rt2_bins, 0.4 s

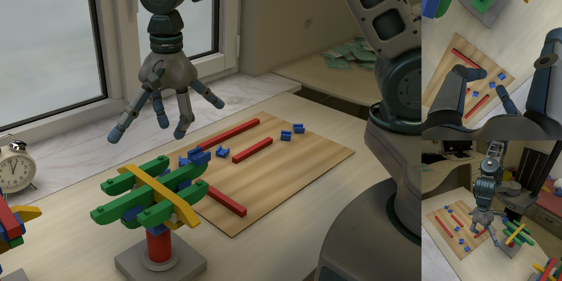R 539 140 185, -1 0 -100, 99 -11 -1, 34, tips 0 -27 157, 124 0 138, 0 27 158, -124 0 138. Base. Camera -33 565 568, 63 -59 -51, -68 -73 1

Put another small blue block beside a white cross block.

0 168 114 64 128 128 121 201 128 128 128 128 128 128 128 128 128 128 128 128 128 128 128
